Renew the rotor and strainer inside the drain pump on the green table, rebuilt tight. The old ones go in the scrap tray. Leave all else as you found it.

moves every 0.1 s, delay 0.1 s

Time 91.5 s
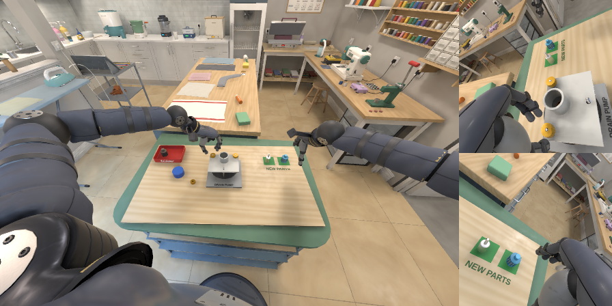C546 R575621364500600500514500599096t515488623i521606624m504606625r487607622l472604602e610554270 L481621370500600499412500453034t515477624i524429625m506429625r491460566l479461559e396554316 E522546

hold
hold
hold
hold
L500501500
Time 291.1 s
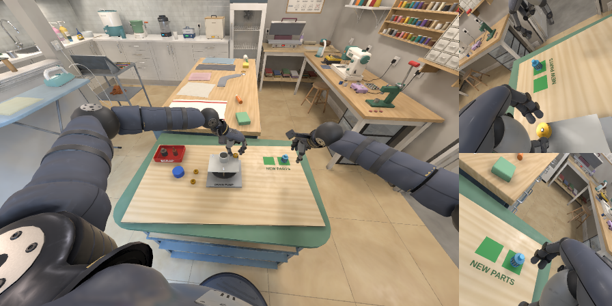C546 R574622364500600500512500599059t514509624i524584626m506583625r490540566l479539559e611566269 L508626370499600500410499456028t515475624i524432625m506432625r490459563l478460557e415557328 E522546

L499503500500465500500
L501503501500462499500l501500501
L501504500500459500500r500501501
R501500500 L500504500500455500500
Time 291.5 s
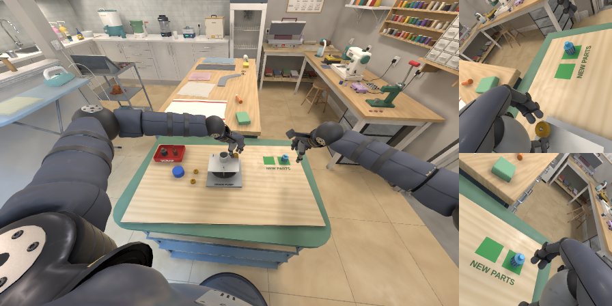C546 R574621364500600500512500599059t514509624i524584626m506583625r490540566l479539559e611566269 L507627370500600499439500421028t515475624i524432625m506432625r490459565l478461559e417559329 E522546

L500502500500451500500e534507511
L500503500500449500500
L500504500500450501500
L500504499500457501500
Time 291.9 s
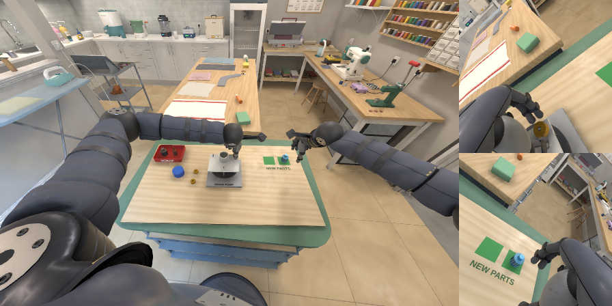C546 R574621364500600500512500599059t514509624i524584626m506583625r490540566l479539559e611566269 L507628370501600500506500400028t515475624i524432625m506432625r490460566l479461559e430563333 E522546

L500503499500468501500e530507503
L500502500500483501500
hold
R499500499
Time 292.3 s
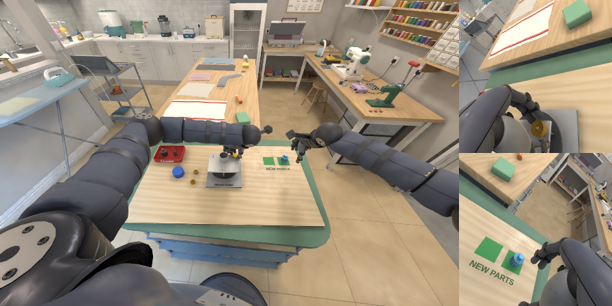C546 R574622364500600500512500599059t514509624i524584626m506583625r490540566l479539559e611567269 L507630370500600501552500415028t515475624i524432625m506432625r490460566l479461559e442568334 E522546

L500500499
hold
hold
hold
L501500500
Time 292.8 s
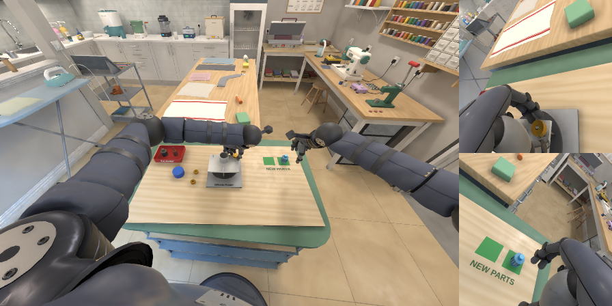C546 R574622363500600500512500599059t514509624i524584626m506583625r490540566l479539559e611566269 L507630370500600500552500415028t515475624i524432625m506432625r490460566l479461559e442568334 E522546

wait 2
Lt500499500i500501500m500501500
L499500499t500495500i500505500m500505500
L498499498500502500500
L499499499500503500500t500495500i500505500m500505500
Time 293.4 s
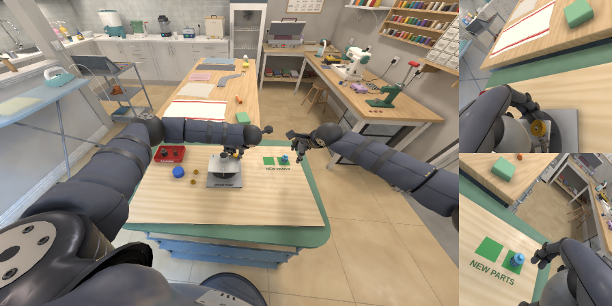C546 R574622363500600500512500599059t514509624i524584626m506583625r490540566l479539559e611566269 L507630369500600500552500414023t515473624i524434625m506434626r490460566l479461559e442568334 E522546

L500499500500503500500t500498499i499501499m500501499
L500500500500502500500t501491497i499505498m500504498r500500498l500500499
L500500500500504500500t502481494i498509497m500508496r500500497l500500497
L500499500500515500500t502477491i498512496m499511495
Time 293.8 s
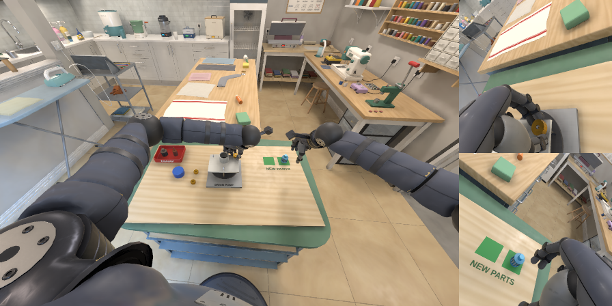C546 R574622363500600500512500599059t514509624i524584626m506583625r490540566l479539559e611566269 L507630369500600500548500412019t515470624i524436625m506437625r490460566l479461559e441567334 E522546

L500499500500528500500t502478492r500500497e477491498
L499499500500540500500t501481493i499510497m500509496r500500497l501499498
L499499500500549500500t501484495i499509497m500508497l501499498
L499499500500553499500i499509498r500500497l501499498e459489489
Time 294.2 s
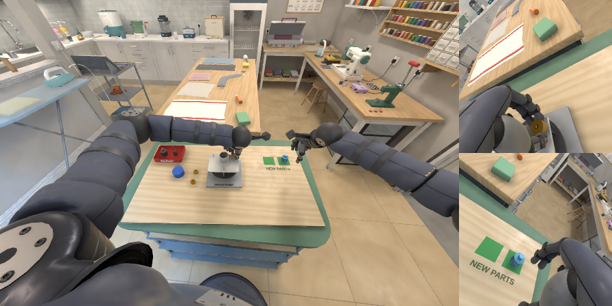C546 R574622363500600500512500599059t514509624i524584626m506583625r490540566l479539559e611566269 L507630369499600500502500400015t516468623i524437625m506438624r490460561l479460555e427564332 E522546

L499499500500552499500t501482494i498510497m500509497l500500498
L500499500500546500500t501479492i498511496m500510496r500499497l500500498e477487492
L500499500499539500500t501478492i498512496m500511496l500500498
L500499500499535499500r500499498l500499498
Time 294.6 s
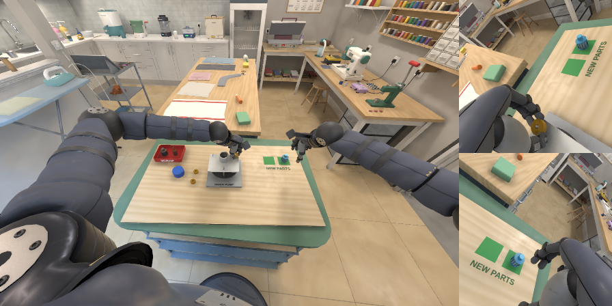C546 R574621363500600500512500599059t514509624i524584626m506583625r490540566l479539559e611566269 L507630369499600500440500420015t516468624i524437625m506438625r490460559l479460553e418559329 E522546

L499499500500532499500r500499498
L499499500501530500500t501481493i498510497m500510496
L500499500501530500500t500486496i498508498m500507497r500499499l500499499
L500499500500532500500t500483494i498509497m500509496r500498499
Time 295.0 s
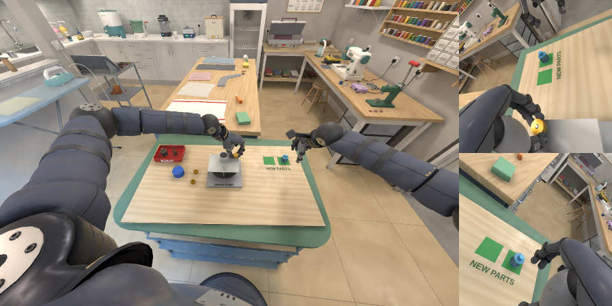C546 R574622363500600500512500599059t514509624i524584626m506583625r490540566l479539559e611566269 L507630369499600500407499463015t516468624i524437625m506438625r490459556l478459551e416558329 E522546

L499499500500535500500t499482493
L499499500500539499500t499483494m500507497
L499499500499544499500t498488496i499507498m500505498
L500499500500550500500m500506497
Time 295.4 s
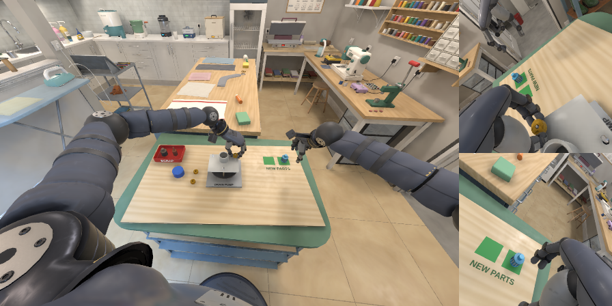C546 R574622363500600500512500599059t514509624i524584626m506583625r490540566l479539559e611566269 L507630370500600500401500517016t516468624i524436625m506437625r490457555l478458551e425566331 E522546

L501499499500553500500t499484494i499510497m500509496
L501499499500554500500t499486495i499509497m500508496
L500499499500549500500t499484495i499509497e558497504
L500498498501540501500t499482494i498510497m500508497
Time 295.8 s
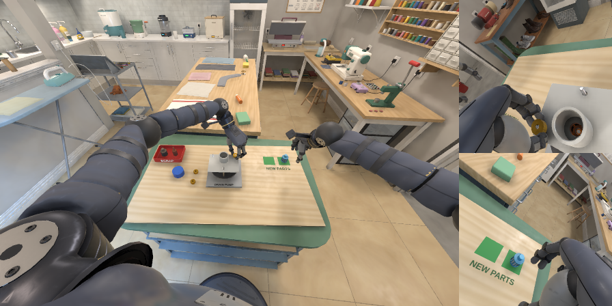C546 R574622363500600500512500599059t514509624i524584626m506583625r490540566l479539559e611566268 L507630370501600500435501576015t516468624i524437625m505438625r490457555l478458551e442569334 E522546

L500498498501526501500t498479493i498511497m500508497
L500498499500512501500t497478491i498511496
L499499499t495477491
Lt494479492
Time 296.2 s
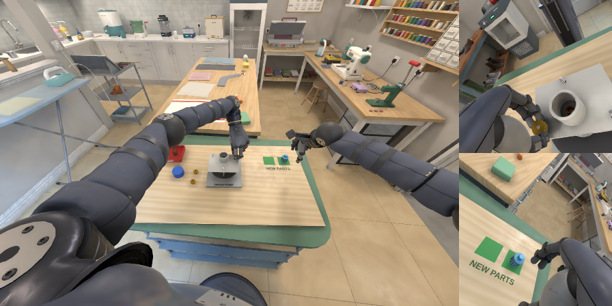C546 R574622363500600500512500599059t514509624i524584626m506583625r490540566l479539559e611566268 L507630370501600499470501595014t519468624i524438625m505440624r490457555l478458551e457568334 E522546

Lt495481493i499510497
Lt497491497i499505499m501503499
L499499499501502501500t501500500i500499500m500499500
L499499499501503501500t500501500i500498500m500498500
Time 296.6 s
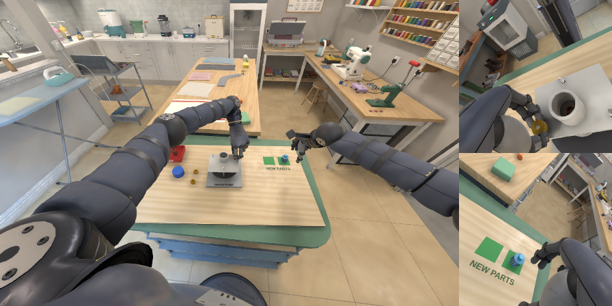C546 R574622363500600500512500599059t514509624i524584626m506583625r490540566l479539559e611566268 L507630370500600499471501596015t519469624i524437625m505440624r490457555l478458551e458568334 E522546

L499499499501503500500t500502500i500497500m500497500
L499493499t499503500i500496500m500496500
L499483500500500500500t498506500i500494500m500492500r500502502l500502502
L495479500500492501500t496506500r500501504l500501503
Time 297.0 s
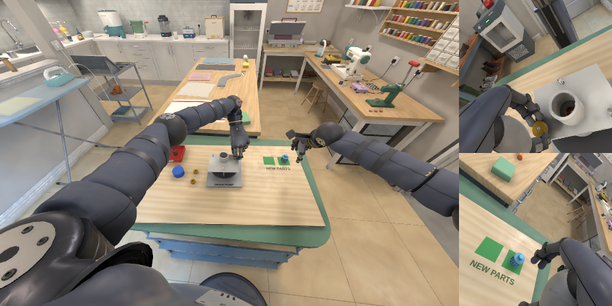C546 R574622363500600500512500599059t514509624i524584626m506583625r490540566l479539559e611566269 L507627369501600500474500597023t519472624i524433625m505436624r490457556l478458551e457566334 E522546

L490482499500480501500m501495501r500503505l501502506
L483486499500468500500i500498500r500501506l501502504e444494499
L477489498500458499500l500500502e429492493
L473492498500452499500m500499500r500500504l501501503
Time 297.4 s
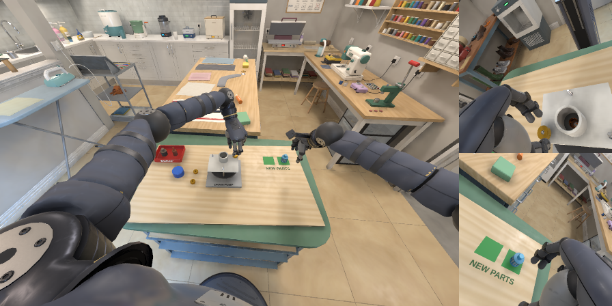C546 R574622363499600500512500599059t514509624i524584626m506583625r490540566l479539559e611566269 L502620369499600500441499581033t516478624i524429625m506429625r490460562l478461556e434563334 E522546

L473495497500450499500
L476497497500450499500r500500502
L477499497500450500500l500500502e445489472
L477501497499453500500r500500501e455487473
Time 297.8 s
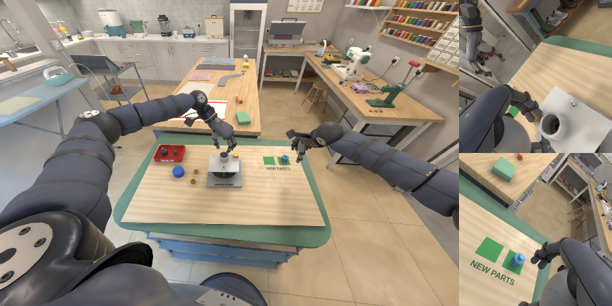C546 R574621363500600500512500599059t514509624i524584626m506583625r490540566l479539559e611566269 L491618368499600501402499519034t516478624i524429625m506429625r490460565l479461559e407560323 E522546

L479502497500457499500t499500500e464489475
L480503498500460499500
L481504498500461499500
L482505498499461500500
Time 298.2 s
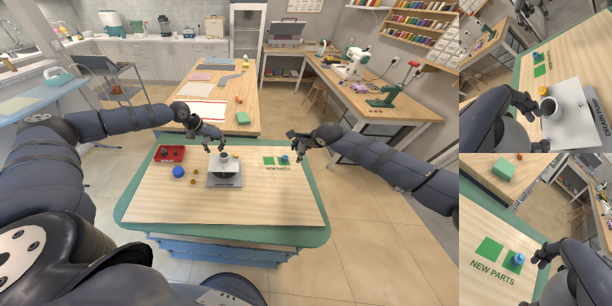C546 R574622364500600500512500599059t514509624i524584626m506583625r490540566l479539559e611566269 L481619368500600500410500456034t515478624i524428625m506428625r490460566l479461560e393557314 E522546

L482506498499460500500e487510486
L480509498500458500500e491519489
L477512499500456500500e496515494
L476514499500453500500
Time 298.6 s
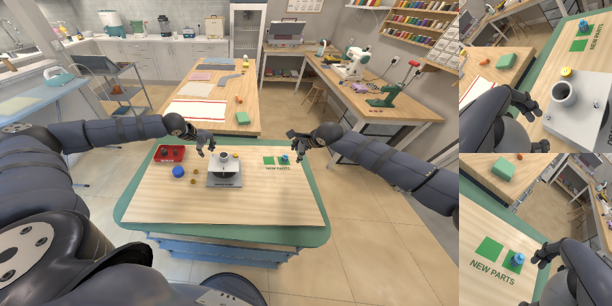C546 R574622363500600500512500599059t514509624i524584626m506583625r490540566l479539559e611566269 L473623366500600499452499412034t515478624i524428625m506428625r490460566l479461560e389561309 E522546

L476519499500451500500
L477527499500451501500
L478533499500455501500
L483537499500465501500
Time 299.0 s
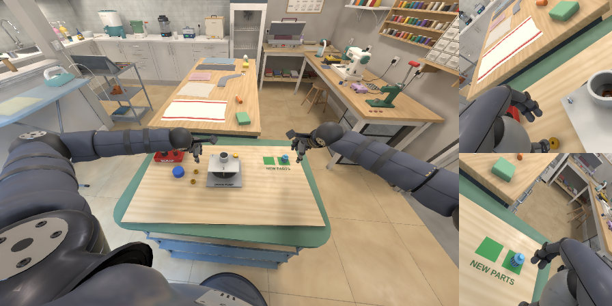C546 R574622364500600500512500599059t514509624i524584626m506583625r490540566l479539559e611566269 L462632366501600500522500402034t515478624i524428625m506428625r490460566l479461560e394568313 E522546

L488536499500476501500
L493529499500487501500
L497519499500495501500e507506504
L500509499
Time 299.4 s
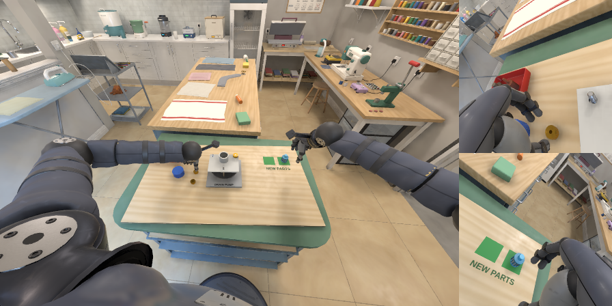C546 R574622363500600500512500599059t514509624i524584626m506583625r490540566l479539559e611566269 L457646365500600500551500414034t515478624i524428625m506428625r490460566l479461560e399574315 E522546

L501502500500500500500
hold
hold
L499510501
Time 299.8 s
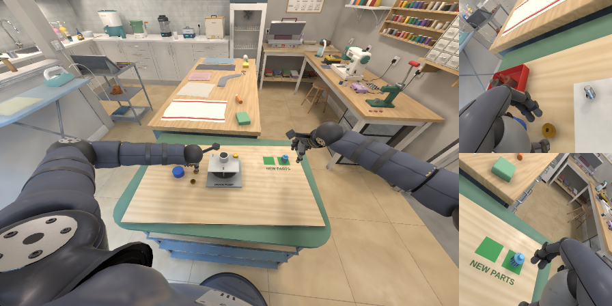C546 R574622363500600500512500599059t514509624i524584626m506583625r490540566l479539559e611566269 L458648365500600500551500414034t515478624i524428625m506428625r490460566l479461560e399574315 E522546

L499519502
L500519501
L500514500
L500507500
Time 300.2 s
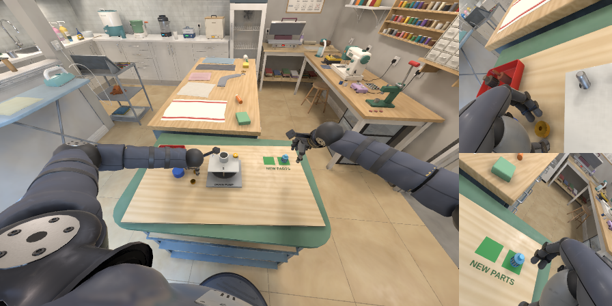C546 R574622363500600500512500599059t514509624i524584626m506583625r490540566l479539559e611566269 L457655366500600500551500414034t515478624i524428625m506428625r490460566l479461560e400577315 E522546

L500502499
hold
hold
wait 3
L499500501
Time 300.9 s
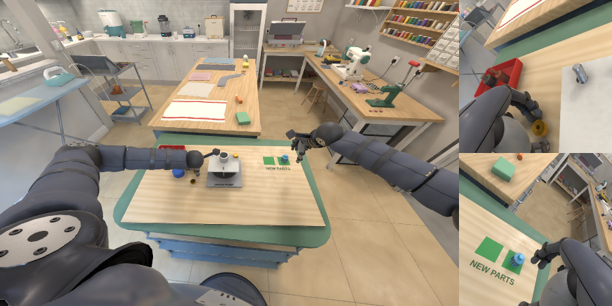C546 R574622363500600500512500599059t514509624i524584626m506583625r490540566l479539559e611566269 L457656366500600500551500414034t515478624i524428625m506428625r490460566l479461560e401577315 E522546

hold
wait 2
Lt500492500i500508500m500508500
Lt500497500i500501500m500501500
Lt501489498i499505499m500505498r500500498l500500498
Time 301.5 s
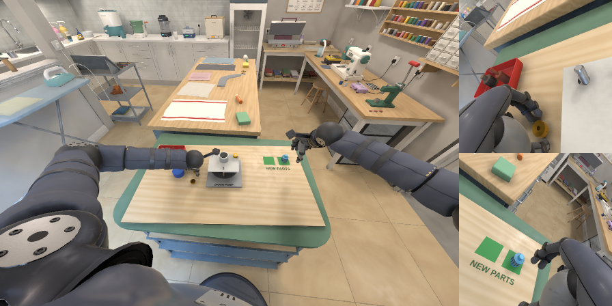C546 R574622363500600500512500599059t514509624i524584626m506583625r490540566l479539559e611566269 L457656366500600500551500414027t515475624i524432625m506432625r490460566l479461560e401577315 E522546

Lt500496500i500505500m500505500r499500500l500500499
Li500504500m500504500
Lt500505501i501500501m500503501r500500501l500500501
Lt501496499i500501500m500501500
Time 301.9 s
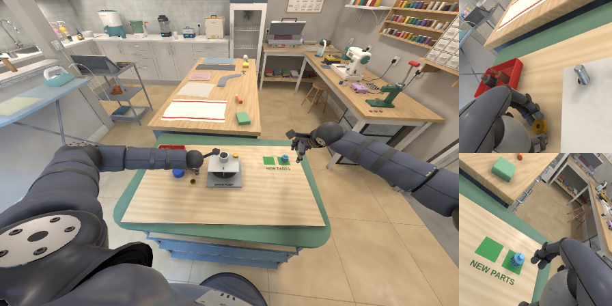C546 R574622363500600500512500599059t514509624i524584626m506583625r490540566l479539559e611566269 L457656366500600500551500414020t515471624i524435625m506436625r490460566l479461559e401577315 E522546

Lt501487496i499506498m500505498r500500497l501499498
Lt501486496r500500497
Lt501487497i499507498m500506498r500500497
L501493500t501486496i499508498m500507497r500500497l500500498
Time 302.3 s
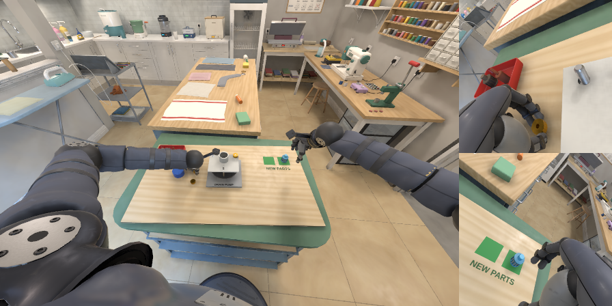C546 R574622363500600500512500599059t514509624i524584626m506583625r490540566l479539559e611566269 L457656366500600500551500414016t515468623i524436625m506438625r490460563l479460557e401577315 E522546

L501481500500499500500t501485496i499509498l500500498
L505467500500492500500t502484495i499510498m500508497r500500497l500500498
L511457501500481500500t502483494i498510497r500500497l501499498e514492513
L518453503500469500500t502481494m500509497l500499498e529494522
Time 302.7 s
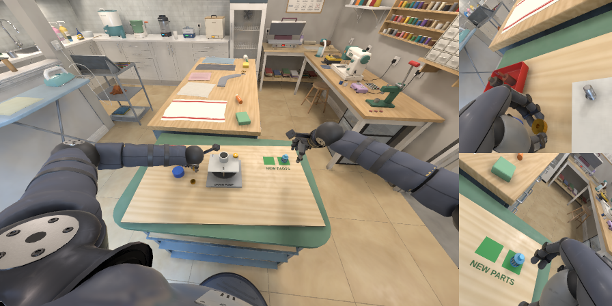C546 R574622363500600500512500599059t514509624i524584626m506583625r490540566l479539559e611566269 L458648366500600500555500417015t515468624i524436625m506438625r490460561l479460555e400575316 E522546

L524453505500458500500t502480493i498511496m500509496r500499497l500499498e544497528
L529459506499452500500t502479493m499510496l500500498e555487532
L530465505499450500500t502480493m499509496l500499498e558464532
L528470505499450501500t502482494i498510497r500499499e557453526
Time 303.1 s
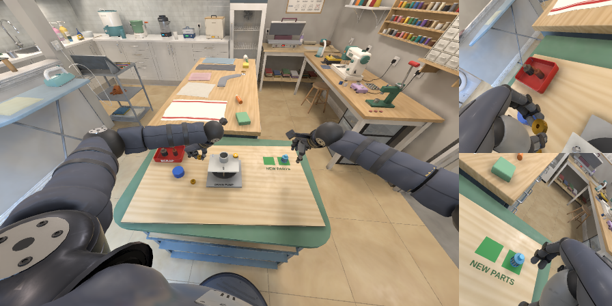C546 R574622363500600500512500599059t514509624i524584626m506583625r490540566l479539559e611566269 L467629368501600500592499461015t515468624i524437625m506438625r490459558l479459553e417572327 E522546

L525476505500452501500t502483494m500508497l500499499e552459517
L521485504500461500500i498509497r499499499e541473510
R499500500 L512496502500477500500r499499499e523488504
Re500501500 L507504500499490500500t502484495e514492502
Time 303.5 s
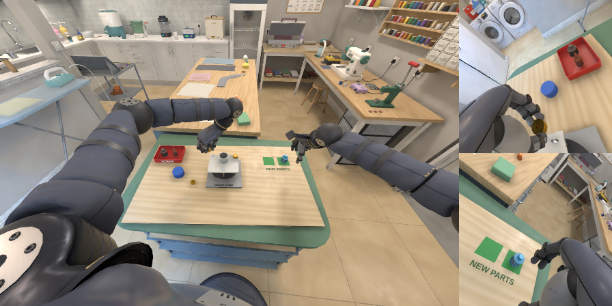C546 R574622364500600500512500599059t514509624i524584626m506583625r490540566l479539559e611566269 L479619370500600500595500532015t515467624i523436625m506438625r490458556l478458551e440554335 E522546

L507507498499495500500e518475500
R500500499 L504505500500495500500r500499500e524459498
L500500502501495500500m500507497e518469498
L499498502
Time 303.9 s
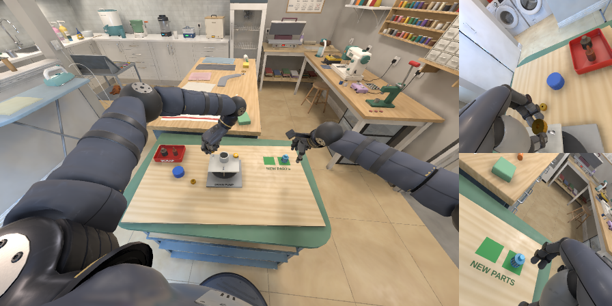C546 R574622363500600500512500599059t514509624i524584626m506583625r490540566l479539559e611566269 L481621370500600500591500541015t516468624i523437625m506439625r490457556l478458551e449542335 E522546

hold
hold
hold
hold
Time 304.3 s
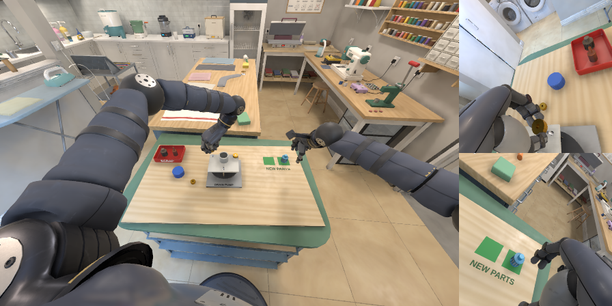C546 R574622363500600500512500599059t514509624i524584626m506583625r490540566l479539559e611566269 L481621370500600500591500542015t516468624i523437625m506438625r490457556l478458551e449542335 E522546

hold
L501500498
L500500499
hold
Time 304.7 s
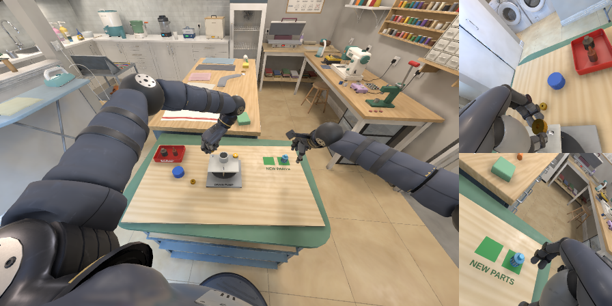C546 R574622363500600500512500599059t514509624i524584626m506583625r490540566l479539559e611566269 L481621370500600500591500542015t516468624i523437625m506438625r490457556l478458551e449542335 E522546

hold
hold
L501505499500500501500
L502511499
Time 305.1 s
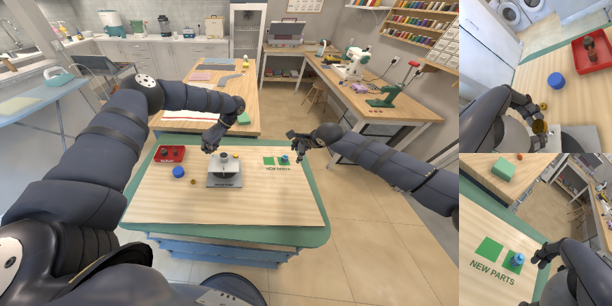C546 R574622363500600500512500599059t514509624i524584626m506583625r490540566l479539559e611566269 L481621370500600500591500542015t516468624i523437625m506438625r490457556l478458551e449543335 E522546

L502512500500500501500
L501509501
L500507500t500484494i499509497
L500505499
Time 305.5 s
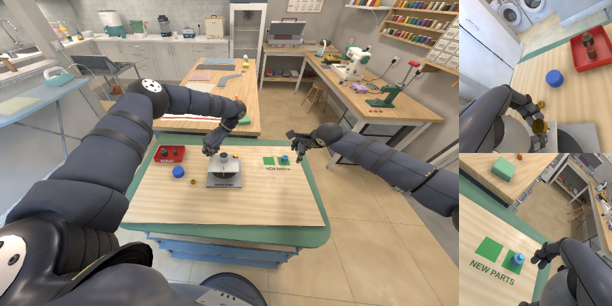C546 R574622363500600500512500599059t514509624i524584626m506583625r490540566l479539559e611566269 L481626370498600499591502542015t516468624i523437625m506438625r490457556l478458551e451546335 E522546

hold
L500500500t502482494i499509497m500508497
Lt503479493i498511497m500509496
Lt503477492m500510496
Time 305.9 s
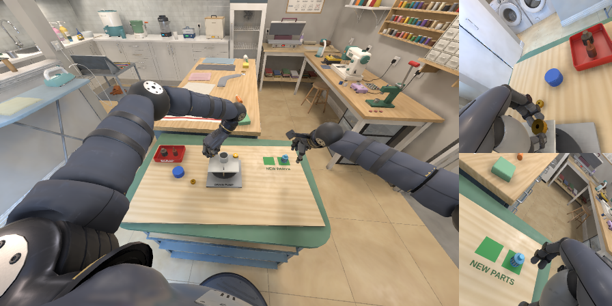C546 R574622363500600500512500599059t514509624i524584626m506583625r490540566l479539559e611566269 L481627370498600500591502542015t514468624i524437625m506438625r490457556l478458551e451546335 E522546

Lt503478492
Lt502480493
L500501500t502483494i499510496m500508496
L500503500t501484495i499509497
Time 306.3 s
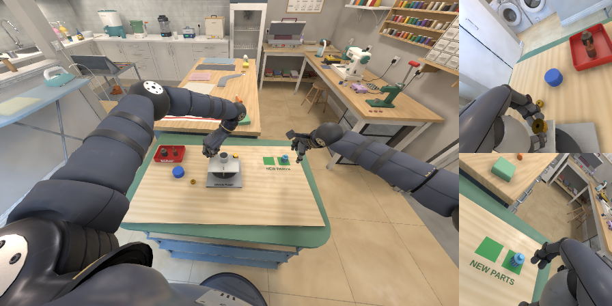C546 R574622363500600500512500599059t514509624i524584626m506583625r490540566l479539559e611566269 L481627370498600500591502542015t515467624i524436626m506438625r490457556l478458551e451546335 E522546

L500504500500501500500t501485495m500507497
L500504500500503500500t502484495
L500503499500511500500t502483494m499508497
L500501499500521500500i498509497
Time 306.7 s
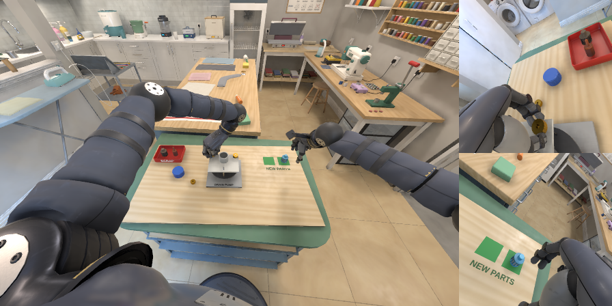C546 R574622363500600500512500599059t514509624i524584626m506583625r490540566l479539559e611566269 L481629370498600500593502538015t515468624i524437625m506438625r490457556l478458551e451547335 E522546

L500499499501532500500e492484498
L499499499500543500500e483487498
L499500499500549500500t502482494i498510497e469498498
L499500499500550500500t502481493m500508496e461505497
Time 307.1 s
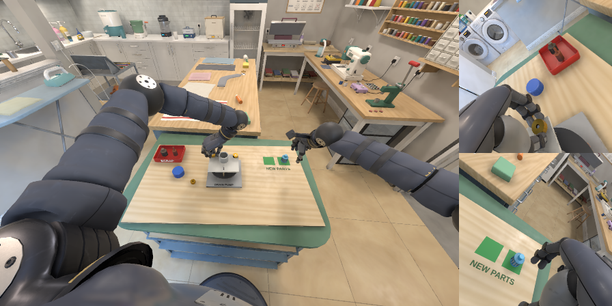C546 R574622363500600500512500599059t514509624i524584626m506583625r490540566l479539559e611566269 L481629370498600500599502484015t517468624i524437625m505439625r490457556l478458551e443543335 E522546

L499500499500550500500e461505495
L500500499501551500500t496484494i499508498m501505498e458507492
L500500500501551500500t496487496i499507498m501503499
L500500500501550500500t497487496i499508498e451507484
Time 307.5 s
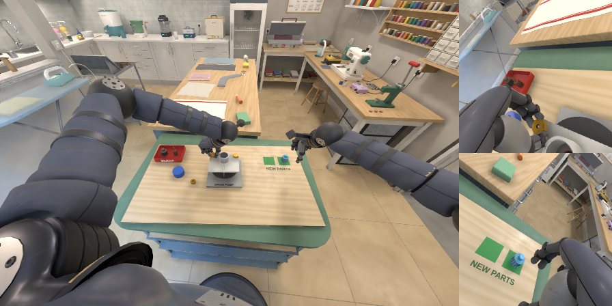C546 R574622363500600500512500599059t514509624i524584626m506583625r490540566l479539559e611566269 L481629370500600501560501420015t517467624i524436625m506438625r490457556l478458551e424545331 E522546

L499500500501550500500m500506498
L499500500500551500500t501487496m500507497e453509477
L499500500500549500500
L499500500501546500500
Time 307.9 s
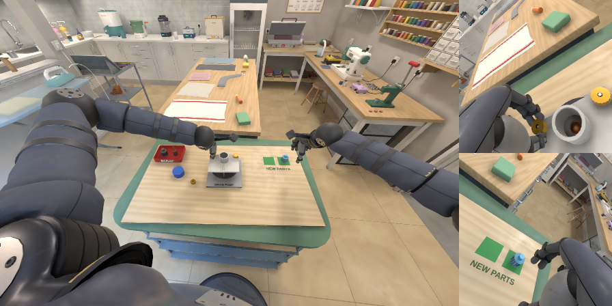C546 R574622363500600500512500599059t514509624i524584626m506583625r490540566l479539559e611566269 L481629370500600501488501401015t515468624i524437625m506437625r490457556l478458551e405548322 E522546

L499500500500542500500
L499500500500533500500
R500500500 L499500500500525499500
L499500500499522500500e500489499
